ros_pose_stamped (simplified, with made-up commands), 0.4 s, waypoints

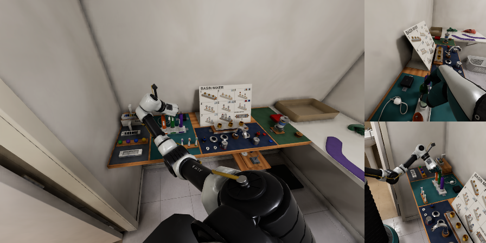R 573 -470 172, 44 -36 -82, -63 -78 0, 8, tips 15 31 124, 15 64 125, 7 45 63, -10 43 56, -22 42 51. Base. Head -44 39. Camera 64 -64 636, 55 -54 -64, -69 -72 1
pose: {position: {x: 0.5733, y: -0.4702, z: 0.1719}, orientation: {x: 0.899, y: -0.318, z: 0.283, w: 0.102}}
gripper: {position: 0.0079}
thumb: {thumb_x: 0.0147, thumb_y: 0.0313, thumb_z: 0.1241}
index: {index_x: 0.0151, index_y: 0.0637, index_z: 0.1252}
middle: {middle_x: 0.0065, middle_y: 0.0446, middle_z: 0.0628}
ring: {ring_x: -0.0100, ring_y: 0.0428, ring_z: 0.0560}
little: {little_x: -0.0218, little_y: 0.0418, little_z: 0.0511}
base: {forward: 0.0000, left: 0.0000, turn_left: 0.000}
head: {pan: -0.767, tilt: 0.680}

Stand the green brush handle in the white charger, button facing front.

pose: {position: {x: 0.5745, y: -0.4689, z: 0.1491}, orientation: {x: 0.890, y: -0.338, z: 0.285, w: 0.110}}
gripper: {position: 0.0000}
thumb: {thumb_x: 0.0171, thumb_y: 0.0502, thumb_z: 0.1180}
index: {index_x: 0.0182, index_y: 0.0460, index_z: 0.1191}
middle: {middle_x: 0.0065, middle_y: 0.0441, middle_z: 0.0630}
ring: {ring_x: -0.0103, ring_y: 0.0423, ring_z: 0.0562}
little: {little_x: -0.0214, little_y: 0.0418, little_z: 0.0510}
head: {pan: -0.765, tilt: 0.680}
